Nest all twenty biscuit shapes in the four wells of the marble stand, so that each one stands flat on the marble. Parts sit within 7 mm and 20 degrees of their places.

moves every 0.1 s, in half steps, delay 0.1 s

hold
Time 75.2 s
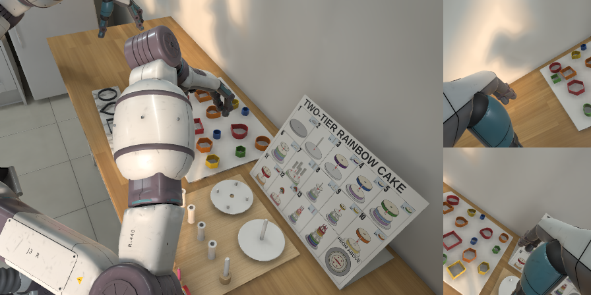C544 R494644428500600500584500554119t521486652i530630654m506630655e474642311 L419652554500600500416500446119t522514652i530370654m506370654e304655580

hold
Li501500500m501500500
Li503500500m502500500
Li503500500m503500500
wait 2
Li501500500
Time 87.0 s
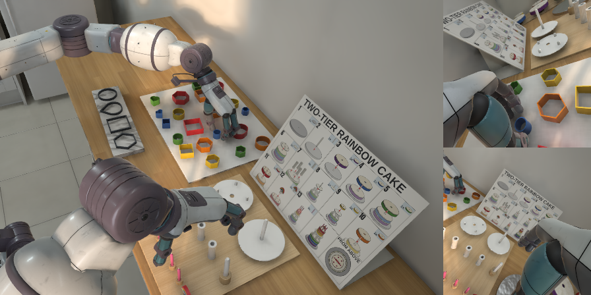C544 R497644340500600500584500554119t521486652i530630654m506630655e410650255 L509701480503600498423504564033t522469653i534416655m509415654e383653538

Lt500491500i500505500m500505500
Lt500502500i500501500m500505500
Lt501499499i499503499m500500499
Lt501495498i499506498m500502499
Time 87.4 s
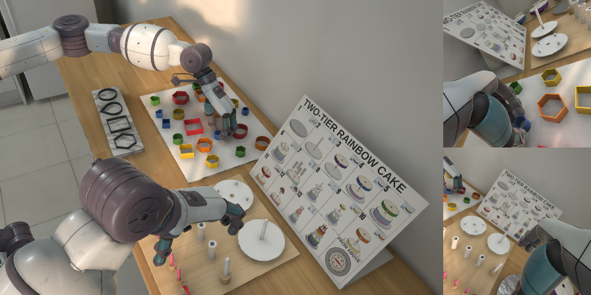C544 R497644340500600500584500554119t521486652i530630654m506630655e410650255 L509701480503600498423504564020t521463654i534421655m509423654e383653538

Lt501490497i499506498m500502498
hold
L500488500t502491498i499506498m500502499
L500468500i499507498
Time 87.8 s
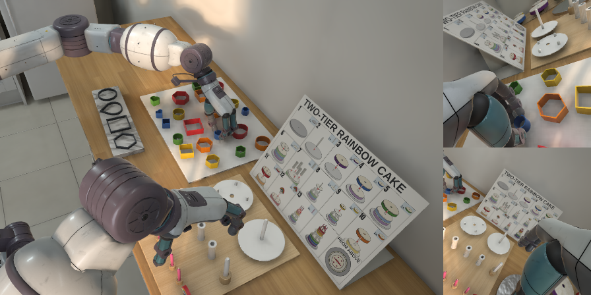C544 R497644340500600500584500554119t521486652i530630654m506630655e410650255 L509701480503600498423504564017t521461652i534421655m509426652e383653538

L497454500
L490454505e496472504
L471460514e474474522
L442464528e453480541
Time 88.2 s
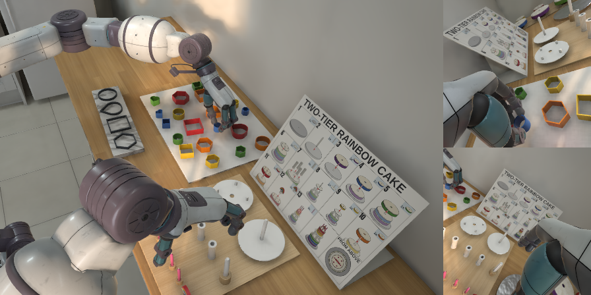C544 R497645340500600500584500554119t521486652i530630654m506630655e410650255 L507692481503600498423504564017t521461652i534421655m509427652e382649538

L415472541499500501500e426486559
L394482552e405492570
L382496557e392502572
L380502558e386504566
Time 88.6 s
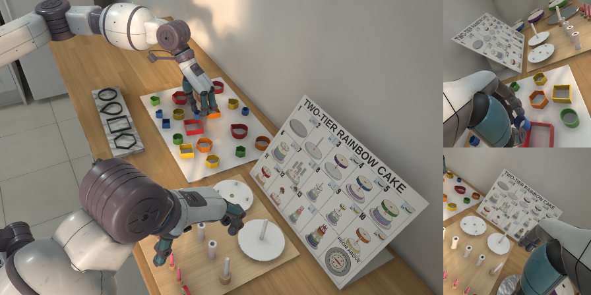C544 R497645340500600500584500554119t521486652i530630654m506630655e410650255 L488687490504600498423504563017t521461652i534421655m509427652e367645551

L382500557e383504558
L380502555e382510551
L380502555e384510542
L382502557e380508535
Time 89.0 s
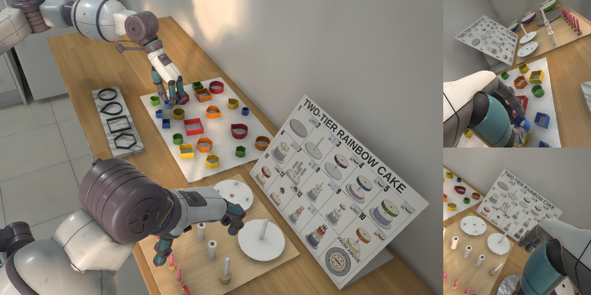C544 R497645340500600500584500554119t521486652i530630654m506630655e410650255 L462687502504600498423504563017t521461652i534421655m509427652e341646564

L382498557e375506529
L379500557e373510522
L379504557e372514514
L382506557e374510506
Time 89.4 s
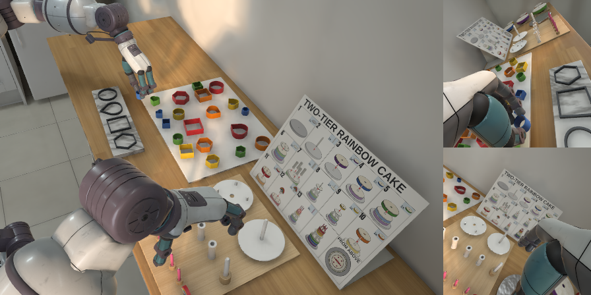C544 R497645340500600500584500554119t521486652i530630654m506630655e410650255 L436687514504600498423504563017t521461652i534421655m509427652e313648570

L390508553e381508499
L401512547e388510494
L421516538e412512492
L446518526t503493498i498508498e442510492
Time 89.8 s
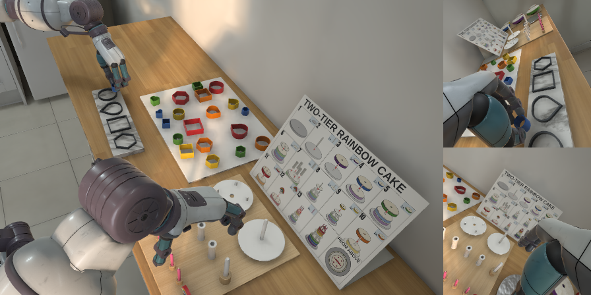C544 R496645340500600500584500554119t521486652i530630654m506630655e410650255 L413690525504600498423504563017t521461652i534421655m509427652e287650570

L471512514e470500494
Re499498499 Le490500499
L499502501
hold
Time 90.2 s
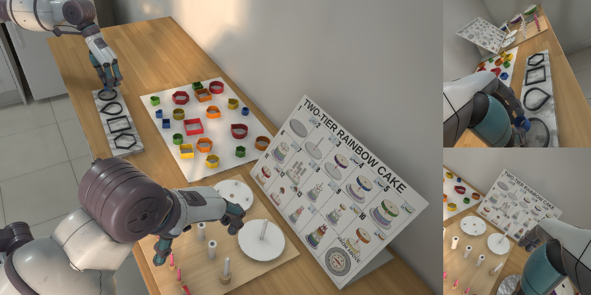C544 R497644340500600500584500554119t521486652i530630654m506630655e410650254 L407691528503600498423504563017t521462652i533421655m509427652e278651569

hold
hold
L490502505
L483506509
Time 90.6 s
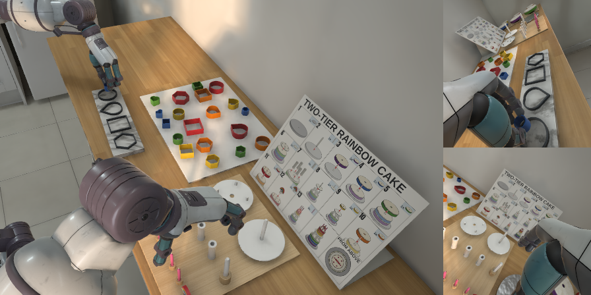C544 R497644340500600500584500554119t521486652i530630654m506630655e410650255 L407692528503600498423504564017t521462652i533421655m509427652e278652569

L486504509
hold
hold
hold
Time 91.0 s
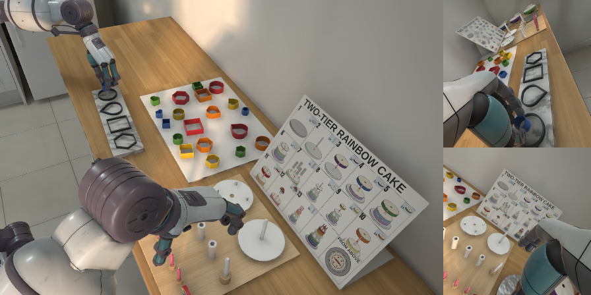C544 R496644340500600500584500554119t521486652i530630654m506630655e410650255 L405692529503600498423504563017t521462652i533421655m509427652e276652569

L500504500
L500508500
L500510500
L500512500
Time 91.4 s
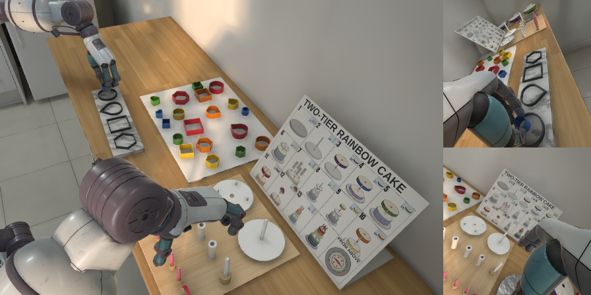C544 R497644340500600500584500554119t521486652i530630654m506630655e410650255 L405693529503600498423504563017t521462652i533421655m509427652e276652569

L499512499
L499512499
L500510500
L501510499
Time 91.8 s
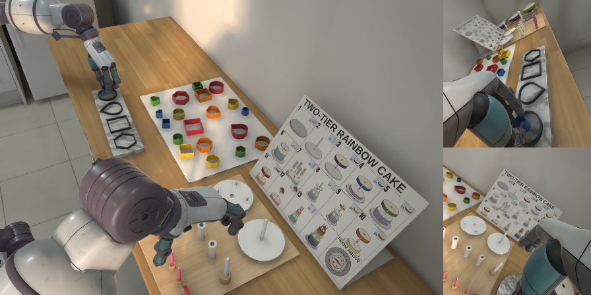C544 R497644340500600500584500554119t521486652i530630654m506630655e410650255 L405696529503600498423504563017t521462652i533421655m509427652e275653569

L501510499
L500508500
hold
L500506500
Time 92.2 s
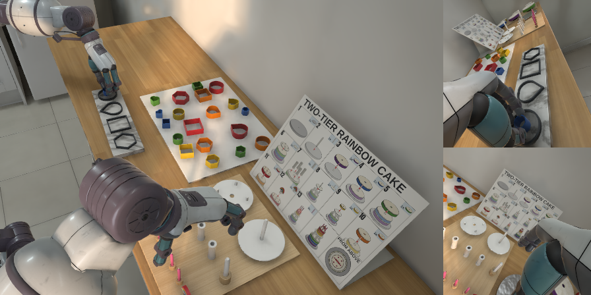C544 R497644340500600500584500554119t521486652i530630654m506630655e410650255 L405698529503600498423504563017t521462652i533421655m509427652e275654569

L500510500
L500512500
hold
hold
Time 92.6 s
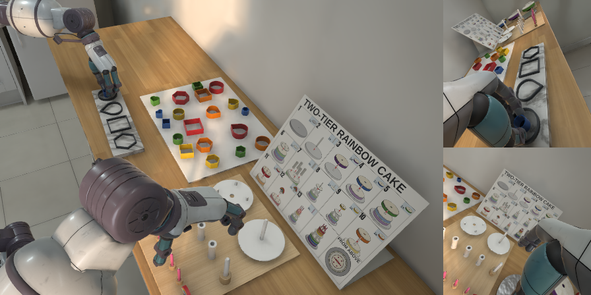C544 R497644340500600500584500554119t521486652i530630654m506630655e410650255 L405700529503600498423504563017t521462652i533422655m509427652e275654569

L500500500
hold
hold
hold
hold
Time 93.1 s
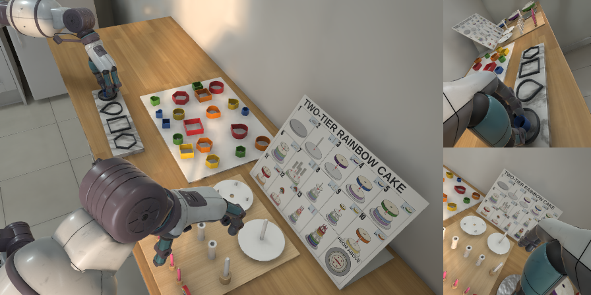C544 R497644340500600500584500554119t521486652i530630654m506630655e410650255 L405699529503600498423504563017t521462652i533421655m509427652e275654569

hold
L500502500t501496499i500504499
L500504500t500499500i500501500
Lt500501500i500499500m500499500
hold
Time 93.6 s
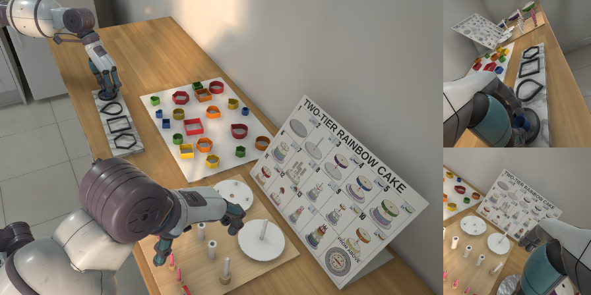C544 R497644340500600500584500554119t521486652i530630654m506630655e410650255 L405700529503600498423504563018t521462652i534421655m509427652e275654569

Lt500501500i500499500m500498500
Lt500501500i500499500m500498500
L500498500t501505500i500494500m500494500
L500494500t501511500i500491499m500488501
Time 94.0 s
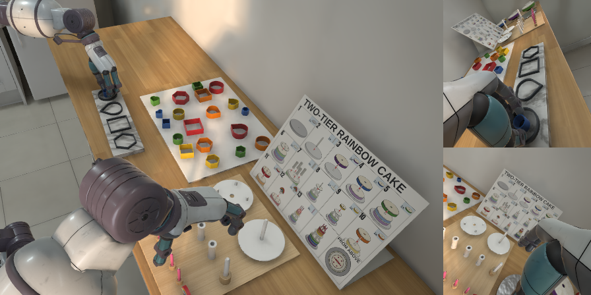C544 R497644340500600500584500554119t521486652i530630654m506630655e410650255 L405700529503600498423504563022t521464652i534419655m509425652e275654569

L500478500t501514501i500491500m500487502
L500462500t500514501i500495500
L506458497500496500500t500505500m500495501
L515460490500494500500t500498500
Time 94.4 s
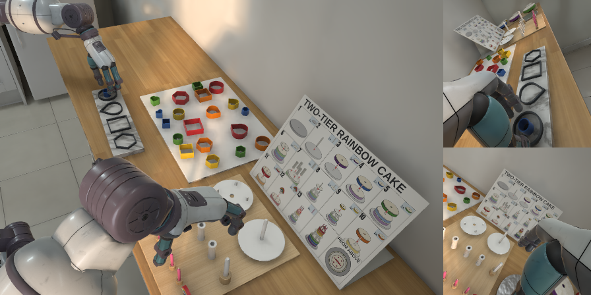C544 R497644340500600500584500554119t521486652i530630654m506630655e410650255 L405694529503600498423504563047t522478653i534410655m509411654e275653569

L534464472500490500500t500496500
L556470454500486500500e563484509
L578482439500482500500e587480510
L591490429500480500500e602482508
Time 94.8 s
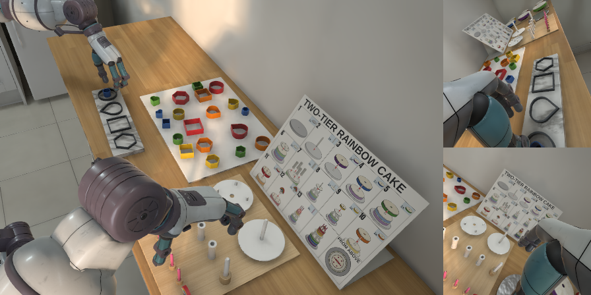C544 R496644340500600500584500554119t521486652i530630654m506630655e410650255 L414687522503600498417503556045t522475653i534410655m509410654e283651570

L593498423500480500500e609482503
L593500423501480499500e612480497
L595500424501480499500e614480492
L595500424500480497500
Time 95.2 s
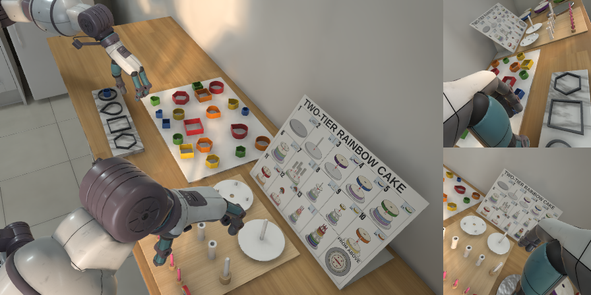C544 R497645340500600500584500554119t521486652i530630654m506630655e410650255 L435686506502600499410502543045t522475653i534410655m509410654e307647571

L596500423500480497500
L595504424501478499500e616482472
L595506424501478499500e620480462
L592510425503480497500e612486459
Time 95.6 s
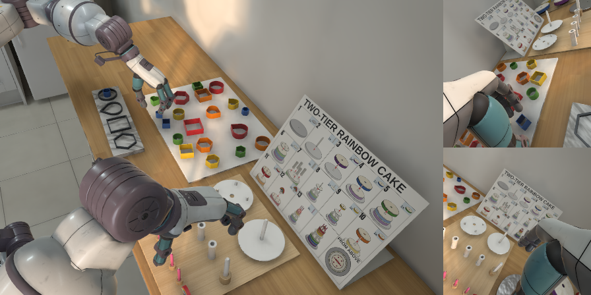C544 R497644340500600500584500554119t521486652i530630654m506630655e410650255 L453686491502600499404502529045t522475653i534410655m509410654e334643566

L584518433501482496500e599496458
L572522444500484497500e583500460
L550522461501488499500
L530518476501492499500
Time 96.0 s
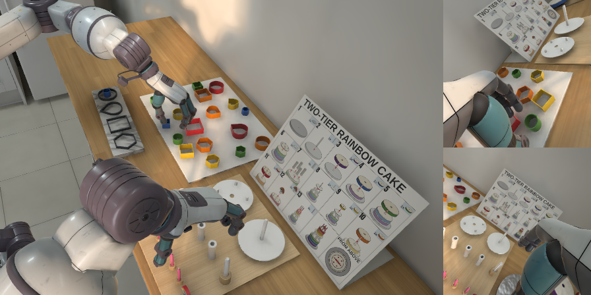C544 R497645340500600500584500554119t521486652i530630654m506630655e410651255 L472690475502600499401502515045t522475653i534410655m509410654e356641557

L514512488
hold
hold
hold
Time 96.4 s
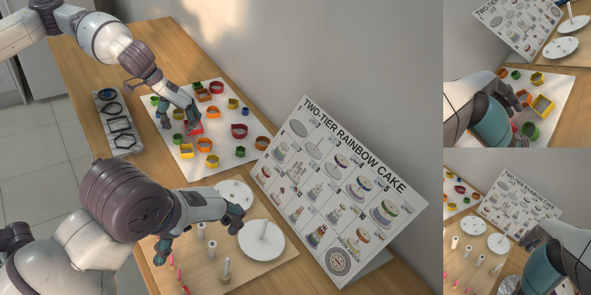C544 R497644340500600500584500554119t521486652i530630654m506630655e410651255 L475692473503600500401503512045t522475653i534410655m509410654e361642554

L499514501
L496528502
L496532502
L499530501
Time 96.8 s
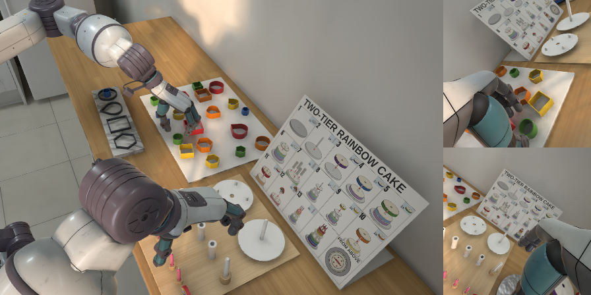C544 R497645340500600500584500554119t521486652i530630654m506630655e410651255 L475696474503600500401503513045t522475653i534410655m509410654e361644554

L500528500
L500524500e499510501
L500516500e499504501
Le500502500
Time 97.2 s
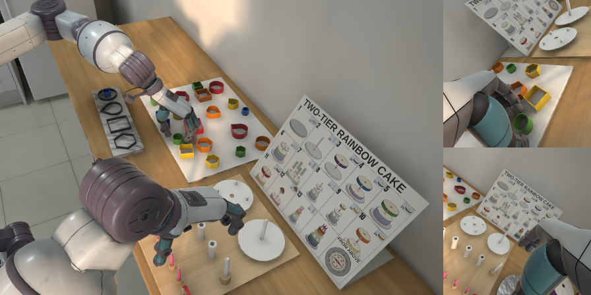C544 R497644340500600500584500554119t521486652i530630654m506630655e410650255 L475701474503600500401503513045t522475653i534410655m509410654e361647555

hold
hold
Lt500499500i500502500m500501500
Lt500495500i500505500m500505500
Lt500492500i500509500m500508500
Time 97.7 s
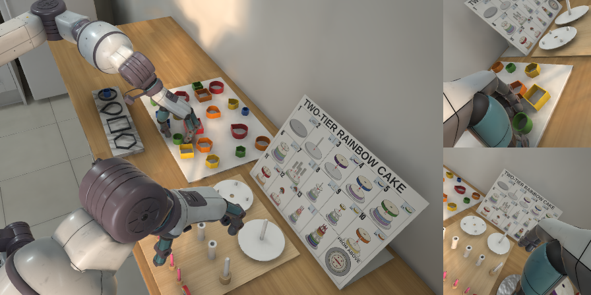C544 R497644340500600500584500554119t521486652i530630654m506630655e410650255 L475702474503600500401503513044t522475653i534410655m509410654e361647555

Lt500490500i500507500m500510500
Lt500495500i500505500m500505500
Lt500502500i500501500m500504500
Lt500498499i500504499m500499500
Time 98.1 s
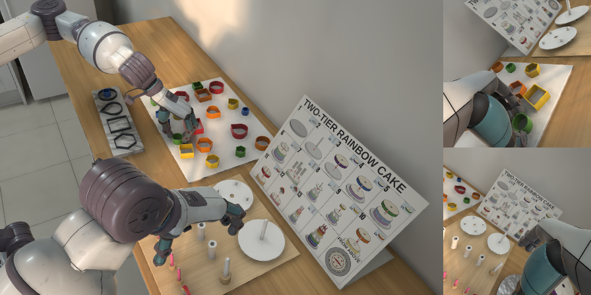C544 R497644340500600500584500554119t521486652i530630654m506630655e410650255 L475702474503600500401503513029t522467653i534417655m509420654e361647555

Lt501493498i499505498m500501499
L500496500t501489498i499506499m500502499
L500478500i499505499
L499460501i499507498m500503499
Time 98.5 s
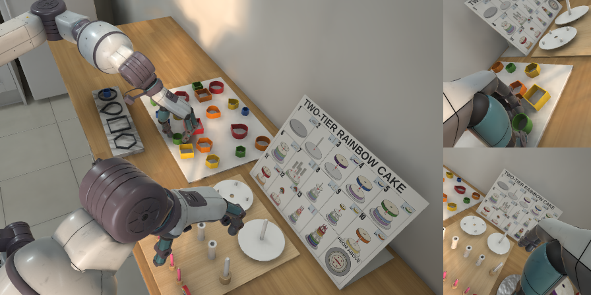C544 R497644340500600500584500554119t521486652i530630654m506630655e410650255 L475702474503600500401503513028t521467653i534418654m509420654e361647555

L494454503499502499500i499509498e493476502
L488458510t502492498e482476508
L468462528500504500500t502491498i499509498e460480520
L445466544500508500500e436486531
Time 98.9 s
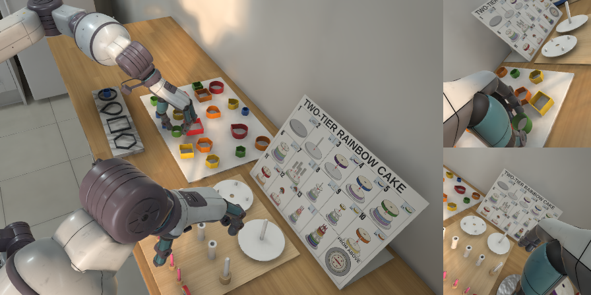C544 R497645340500600500584500554119t521486652i530630654m506630655e410650255 L473693475503600499401503513025t521466653i534417655m509423653e359643555

L424478561500510500500e409496541
L412488571500508500500e394506543
L405498576499508501500e381514542
L405502576499510501500e375514537
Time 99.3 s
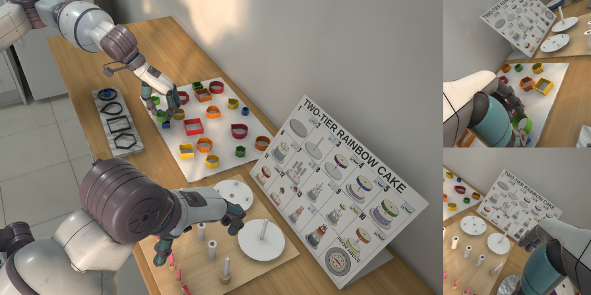C544 R497645340500600500584500554119t521486652i530630654m506630655e410650255 L458688487504600500402504519025t521465653i534417655m509423653e340641564

L407502577500510503500e378514528
L407500577500510503500e376518521
L405500576499510501500e377512511
L405502576499510501500
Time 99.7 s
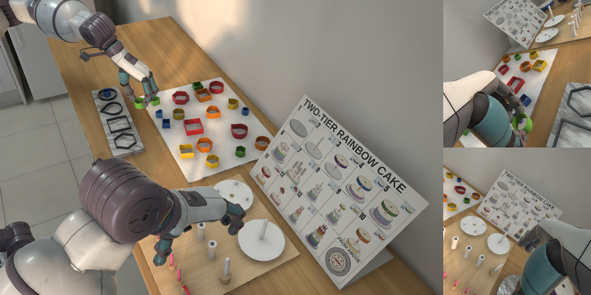C544 R497644340500600500584500554119t521486652i530630654m506630655e410650255 L438688503504600500404504527025t521465653i534417655m509423653e313645570

L407504577500510503500
L409508574500510503500
L418510568500508503500
L429512559500506503500
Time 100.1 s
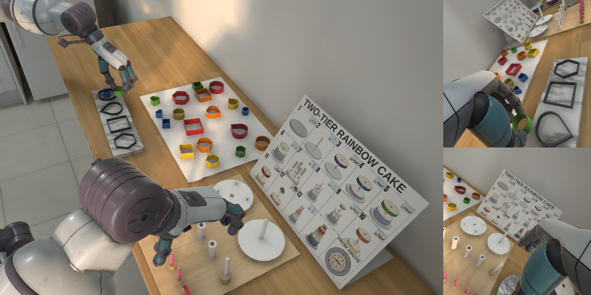C544 R497644340500600500584500554119t521486652i530630654m506630655e410650254 L417688519504600499406504534025t521465653i534417655m509423653e286649570

L448512541499506501500t503491499m500501500e434502488
L467510527499504501500
L485506513
hold
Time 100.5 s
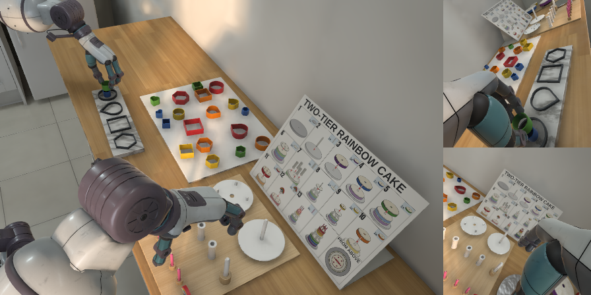C544 R496644340500600500584500554119t521486652i530630654m506630655e410651255 L405691529504600499407504538025t521466653i534417655m509423653e271650568

hold
hold
hold
L499504501
L497510500
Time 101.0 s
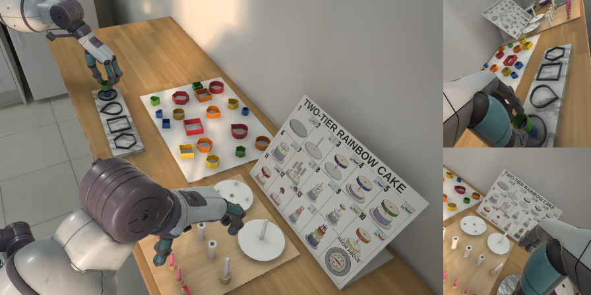C544 R497644340500600500584500554119t521486652i530630654m506630655e411651255 L405691530503600499407504538025t522466653i534417655m509424653e270650567

L497512500
L499512499
L500510500
L500510500
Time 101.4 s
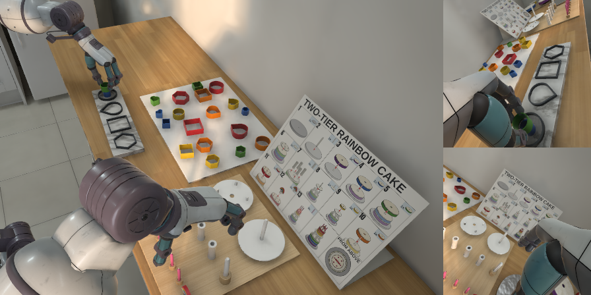C544 R497644340500600500584500554119t521486652i530630654m506630655e411651255 L404693529503600499407503538025t522466653i534417655m509424653e270651567

L500512500
L500512500
L500512500
L500510500
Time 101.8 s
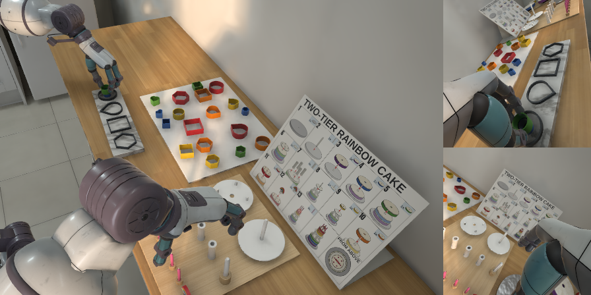C544 R497644340500600500584500554119t521486652i530630654m506630655e411651255 L404696530503600499407503538025t522466653i534417655m509424653e270652567

L500510500
L500512500
L500512500
L500510500
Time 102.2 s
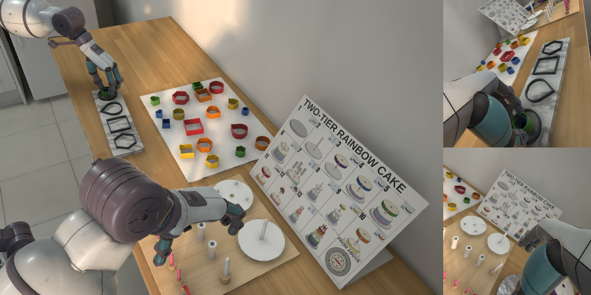C544 R497644340500600500584500554119t521486652i530630654m506630655e411651255 L404698530503600499407503538025t522466653i534417655m509424653e269652567

L500508500
L500500500
hold
hold
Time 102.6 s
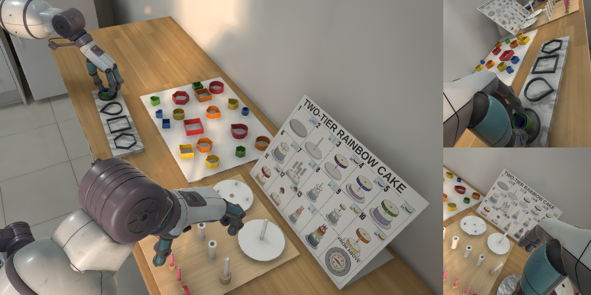C544 R497644340500600500584500554119t521486652i530630654m506630655e411651255 L404699529503600499407503538025t522465653i534417655m509424653e270653567

hold
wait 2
Lt502494498i499507498
L500502500t501498500i500502500
Lt500501500i500499500m500499500
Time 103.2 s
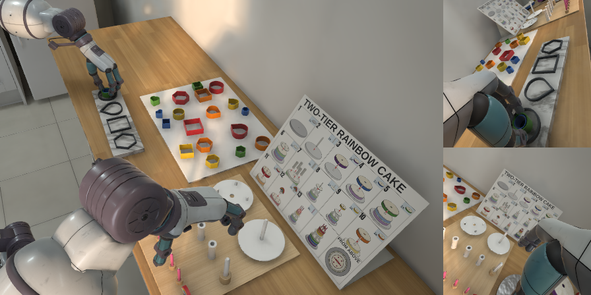C544 R497644340500600500584500554119t521486652i530630654m506630655e411651255 L404699529503600499407503538025t522466653i534417655m509424653e269653567

hold
Lt500501500i500499500m500498500
Lt500502500
Lt500505500i500497500m500496500
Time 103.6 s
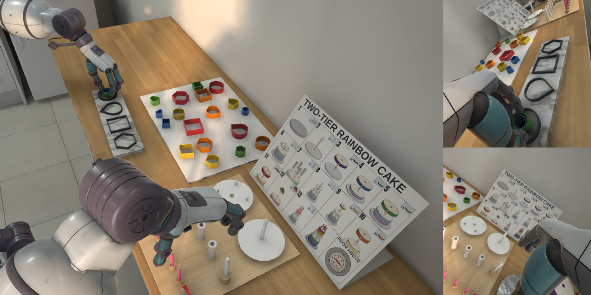C544 R497644340500600500584500554119t521486652i530630654m506630655e411651255 L404699529503600499407503538027t522466653i534415655m509423653e270653567

L500498500t500509500i499494499m500491501
L500482500t500514500i499491499m500488501
L501466501t500517500i499492499m500488501
L507458498t500507500i500496500
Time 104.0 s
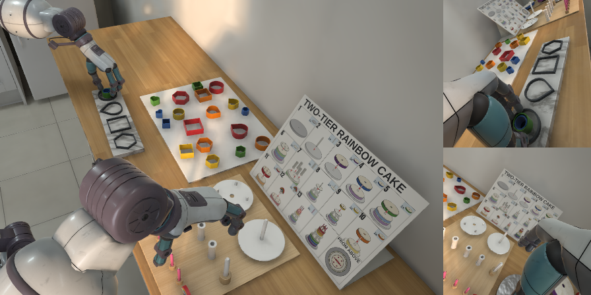C544 R497645340500600500584500554119t521486652i530630654m506630655e411651255 L404698529503600499407503538042t522473653i534409655m509414654e270652567

L520458494500498500500t500501500m500496500
L550462484500496500500t500497500
L580470473500496500500i500501500e588480517
L608484464501496501500e622478515
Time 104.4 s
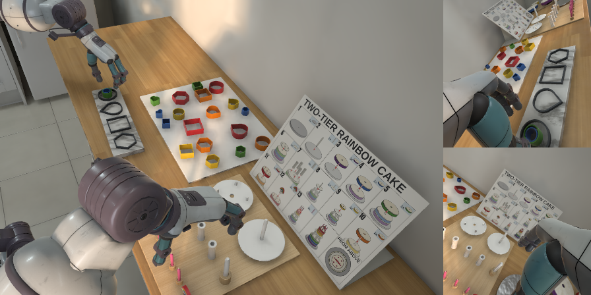C544 R496644340500600500584500554119t521486652i530630654m506630655e411651255 L408690529504600499407504537055t522481653i534405655m509406654e276650569

L623494459501494501500e635482511
L629500456500494500500e637482502
L629502456501494499500
L629504456501494499500
